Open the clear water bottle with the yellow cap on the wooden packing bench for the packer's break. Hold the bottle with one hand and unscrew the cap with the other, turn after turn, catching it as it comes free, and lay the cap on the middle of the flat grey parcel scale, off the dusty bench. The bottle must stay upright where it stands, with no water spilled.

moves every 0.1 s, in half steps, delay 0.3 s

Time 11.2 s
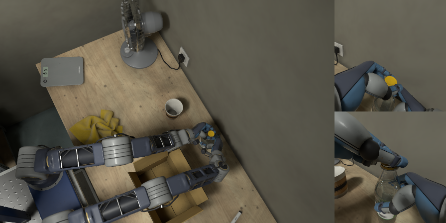C569 R580873360454572552573498568053t515508605i517573607m503574605r489572602e515808289 L582851359586545476473500404012t518479604i514448605m505460553r491463547e479777320

Rt500529494i500491500r500495499 L496494500509516527500t497504500i499490500m500501505r500501504
L497494499510522529500i499499500m500501504r500501504
L497494502511524526500t499499500i500503500m500500502
Rt500528495i500493501r501498500 L497494502511526523500m500500502r500501502
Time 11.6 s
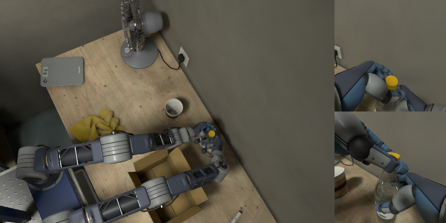C569 R580873360453572552573498568054t514508605i517575607m503574605r490572603e515808289 L581851359578556472466500406034t514492604i513428605m505463559r491465551e478774323

L497492502512528521500
L498494504513530518500t499500500
Rt499528495r501496500 L498494501512532516500r500500501
L498494501511534515500
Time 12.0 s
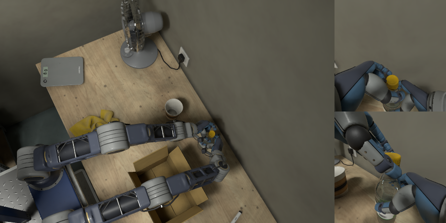C569 R580873360453572551573499568054t514508605i516575607m503574605r489572602e515808289 L580850359560572465450500413032t513491604i513430605m505463562r491466555e474771334

L499494503512536512500
Rm502485498r500497500 L498494504510536510500
L499494503509536508500
L501494502507536505500
